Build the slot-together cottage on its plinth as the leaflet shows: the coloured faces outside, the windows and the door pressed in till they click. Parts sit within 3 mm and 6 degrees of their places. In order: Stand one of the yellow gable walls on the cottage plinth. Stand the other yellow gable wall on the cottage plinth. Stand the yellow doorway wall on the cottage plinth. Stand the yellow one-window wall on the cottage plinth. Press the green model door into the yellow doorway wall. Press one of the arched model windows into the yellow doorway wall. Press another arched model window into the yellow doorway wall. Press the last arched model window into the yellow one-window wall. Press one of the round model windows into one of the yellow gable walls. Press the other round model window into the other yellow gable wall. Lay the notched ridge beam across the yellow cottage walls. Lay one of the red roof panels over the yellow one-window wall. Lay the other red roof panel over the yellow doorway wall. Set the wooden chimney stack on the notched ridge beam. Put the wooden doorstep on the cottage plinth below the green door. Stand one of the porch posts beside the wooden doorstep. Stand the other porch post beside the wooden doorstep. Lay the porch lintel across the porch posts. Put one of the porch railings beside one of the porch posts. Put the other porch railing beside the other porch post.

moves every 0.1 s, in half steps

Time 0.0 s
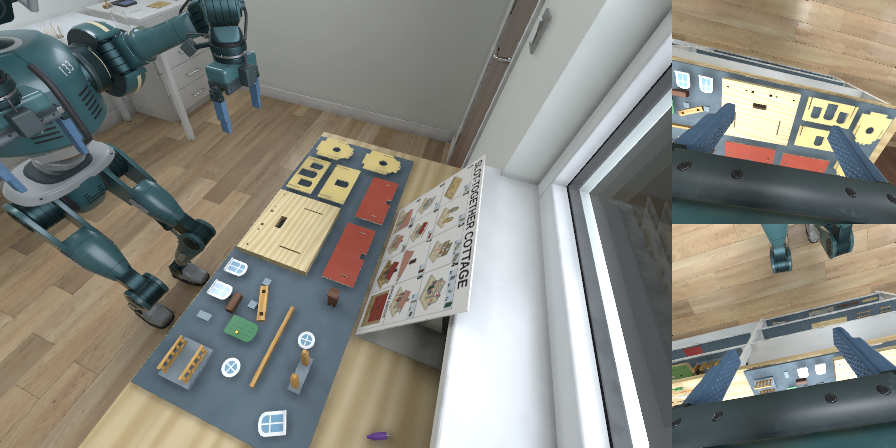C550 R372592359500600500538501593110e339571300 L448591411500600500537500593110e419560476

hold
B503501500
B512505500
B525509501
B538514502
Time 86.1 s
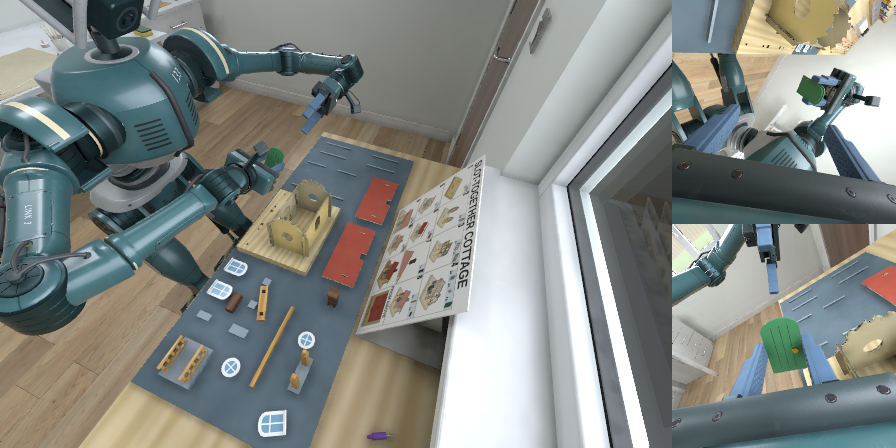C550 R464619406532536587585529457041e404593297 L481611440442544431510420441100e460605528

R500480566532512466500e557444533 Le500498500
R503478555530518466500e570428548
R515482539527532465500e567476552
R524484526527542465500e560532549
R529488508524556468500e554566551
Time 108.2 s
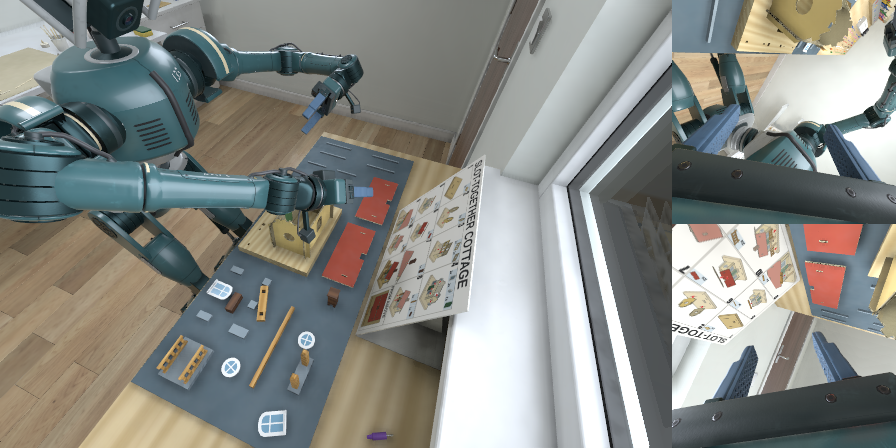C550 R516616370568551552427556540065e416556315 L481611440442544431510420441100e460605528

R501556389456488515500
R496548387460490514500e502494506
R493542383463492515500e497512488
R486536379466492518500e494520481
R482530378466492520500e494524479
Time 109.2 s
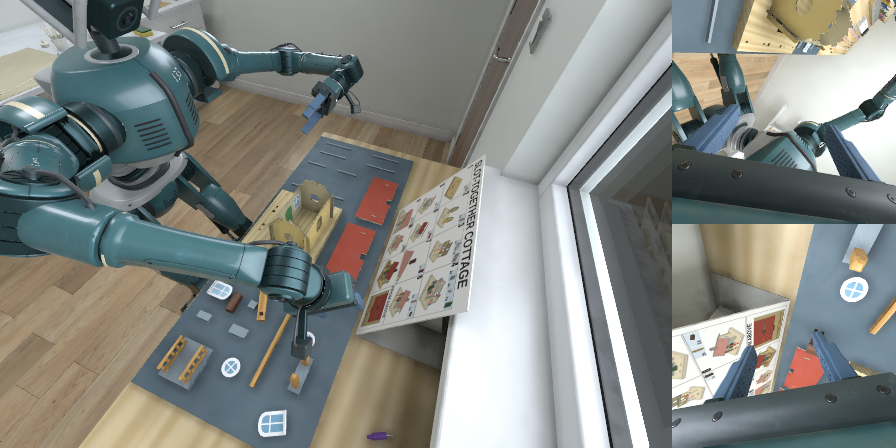C550 R506633308537591516408538494065e413565307 L481611440442544431510420441100e460605528

R449514390480496524500e495538483
R443524396482498524500e496530487
R439534403486498525500e497536488
R435548413490500524500
R433558419492500523500
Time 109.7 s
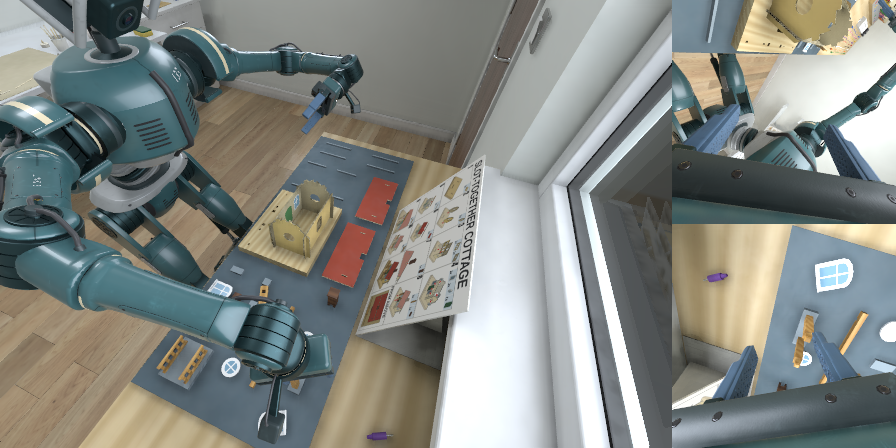C550 R491640282516599504402516489065e412575303 L481611440442544431510420441100e460605528

R436558431493500521500
R447548445497500518500
R462536461498502513500
R476524476498502509500
R488520489
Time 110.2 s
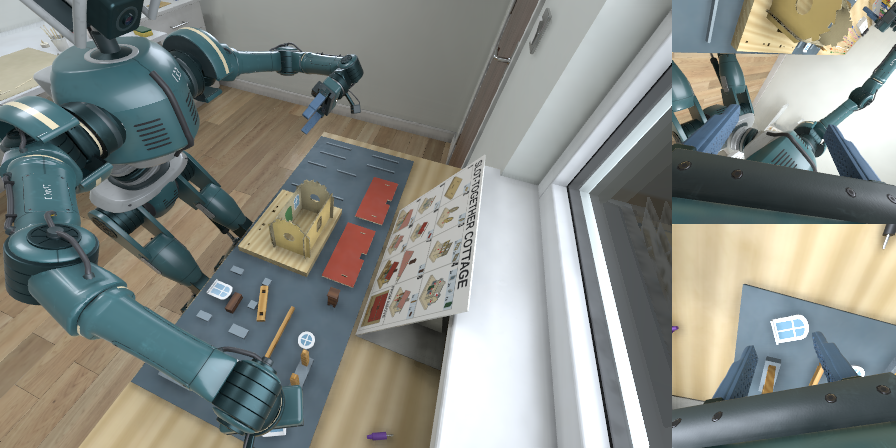C550 R478651269501600501401501489065e412582303 L481611440442544431510420441100e460605528

R497516497
R500512500
hold
hold
hold
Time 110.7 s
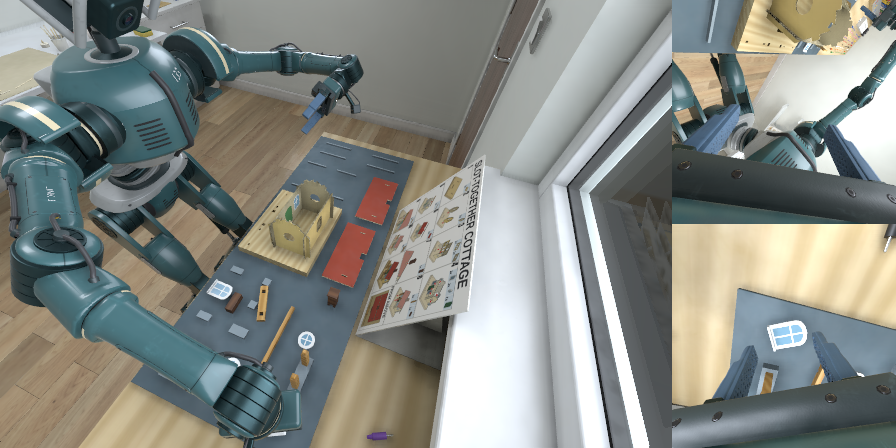C550 R478654268501600501401501489065e412583303 L481611440442544431510420441100e460605528

R496514501498502501500
R493530504499504502500
R492540502499504502500
R496538501e501524498
R496528501e499520496
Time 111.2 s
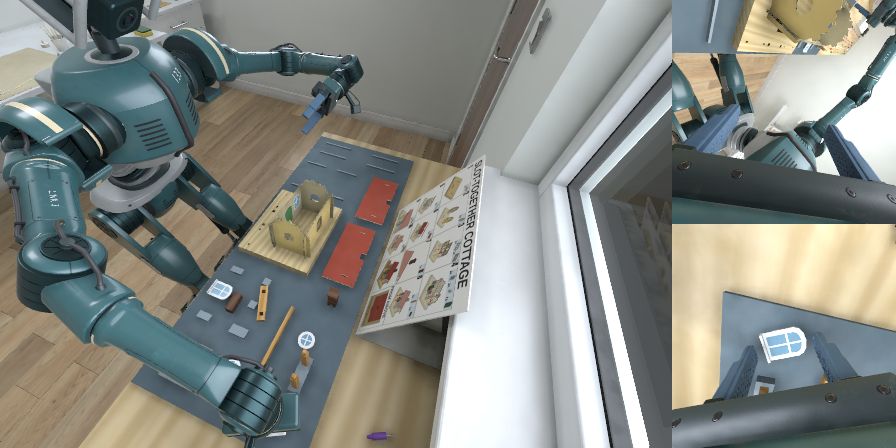C550 R476661269500600500400500491065e412586302 L481611440442544431510420441100e460605528

R498516501
hold
R500502500
R500500500500500500482
hold
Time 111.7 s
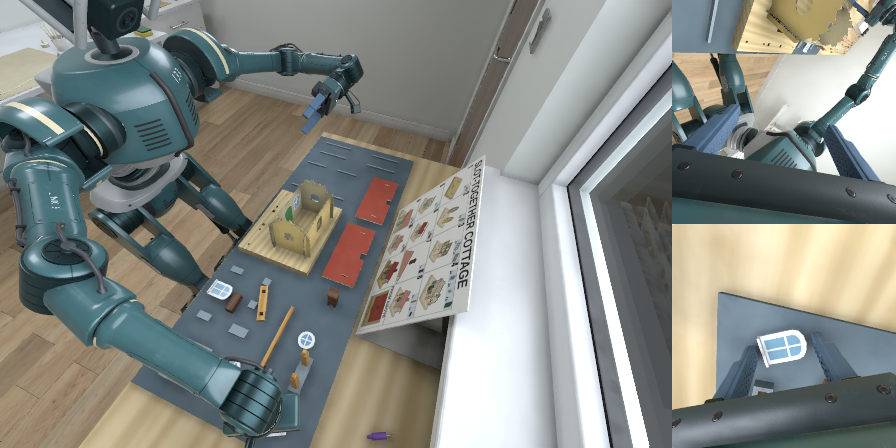C550 R476663269500600500400500491060e412588302 L481611440442544431510420441100e460605528

R500500500
hold
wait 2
R500494500500500500496
R500486500
R502472501
